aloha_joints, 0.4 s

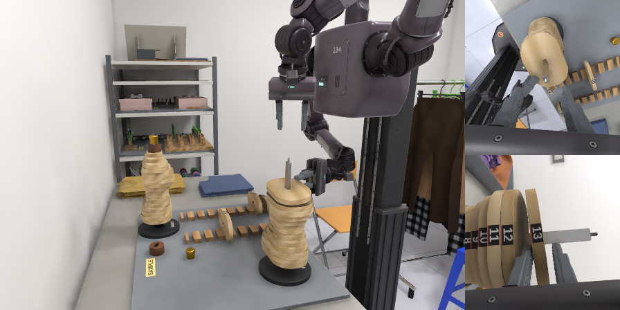R joints -19 19 -76 102 51 17 -91, 283 96 280, 90 44 -1, 1 0 100, 25. L joints -25 137 35 131 -48 40 -132, 349 164 468, -13 -20 -97, 84 -55 0, 49. Torso joints 930. Base. Camera 736 898 580, -28 -93 -23, -96 29 0
[-0.442, 2.384, 0.609, 2.292, -0.843, 0.693, -2.310, 0.45, -0.324, 0.325, -1.328, 1.781, 0.893, 0.292, -1.581, 0.23, 0.930, 0.000, 0.000, 0.000]

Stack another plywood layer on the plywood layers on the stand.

[-0.443, 2.385, 0.609, 2.292, -0.843, 0.693, -2.309, 0.45, -0.375, 0.461, -1.348, 1.849, 0.885, 0.321, -1.529, 0.22, 0.930, 0.000, 0.000, 0.000]
